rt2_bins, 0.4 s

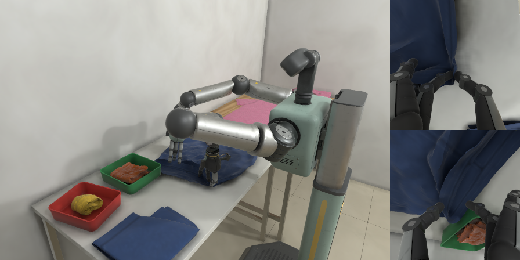R 597 167 81, 8 18 -98, -63 77 9, 43, tips 0 -31 145, 23 100 131, 0 29 147, -23 103 129. L 350 208 32, 5 -3 -100, -84 54 -5, 0, tips 0 7 146, 23 -78 145, 0 -10 148, -23 -78 145. Base. Camera -181 1097 764, 52 -75 -41, -82 -57 0

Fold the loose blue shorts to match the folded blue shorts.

0 114 119 121 124 143 76 167 128 128 128 128 128 128 128 128 128 128 128 128 128 128 128 128 128 128 255 128 128 128 128 128 128 128 128 128 128 128 128 128 128 128
